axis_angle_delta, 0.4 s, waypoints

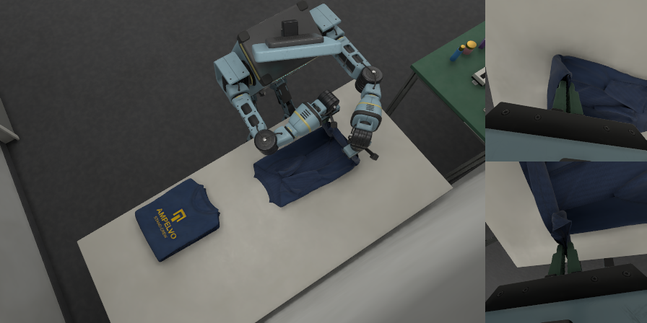R 399 47 184, -1 16 -99, -3 -99 -16, 6. L 607 53 179, -1 14 -99, 0 -99 -14, 3. Base. Camera 879 -618 1623, -33 14 -93, 52 85 -5

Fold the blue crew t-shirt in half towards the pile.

right position: 0.1 0.1 -0.1; rotation: -0.91 -0.21 -0.36 0.2; gripper: 0.8
left position: 0.0 0.1 -0.1; rotation: 0.55 0.77 0.33 0.1; gripper: 0.1
base: -0.2 -6.9 0.1
